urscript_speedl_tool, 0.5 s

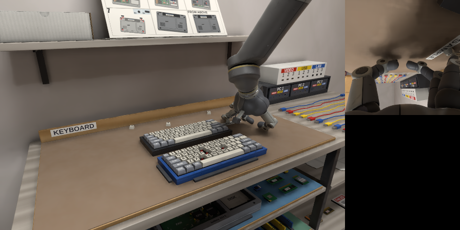R 309 324 765, 38 81 44, -65 -10 75, 17, tips 0 -21 158, 30 123 158, 0 19 160, -30 125 157. Base. Camera 352, -1 35 94, 100 2 0

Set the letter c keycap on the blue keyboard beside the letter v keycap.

speedl(in_tool([-0.049, -0.118, 0.022, 0.00, 0.00, 0.00]), a=5)
rq_move(227)
set_thumb([0.000, 0.000, 0.000])
set_index([0.000, 0.004, -0.004])
set_middle([0.000, 0.000, 0.000])
set_ring([0.000, 0.000, 0.000])
set_base([0.000, 0.000, 0.000])
